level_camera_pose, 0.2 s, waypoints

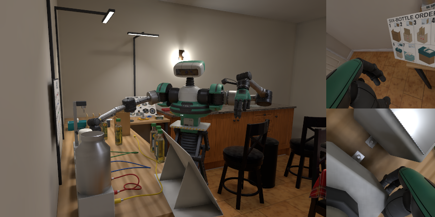R -377 491 1250, 44 70 -57, -21 69 69, 9, tips 10 36 123, 23 61 126, 2 59 126, -10 42 57, -22 42 52. L 387 191 1086, -1 100 -1, 36 1 93, 31, tips 15 -24 124, 24 -70 126, 6 -70 126, -10 -40 66, -21 -39 60. Base. Camera 547, 0 15 99, 100 -1 0
R406623562544570443479569569009t500500500i500500500m500500500r500500500l500500500 L597548522499600499536501593031t500500500i500500500m500500500r500500500l500500500 B500500500

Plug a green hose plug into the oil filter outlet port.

R405624562544570444480569569026t505488501i501509499m504511499r500499505l501497506 L596548521499600500537501593031
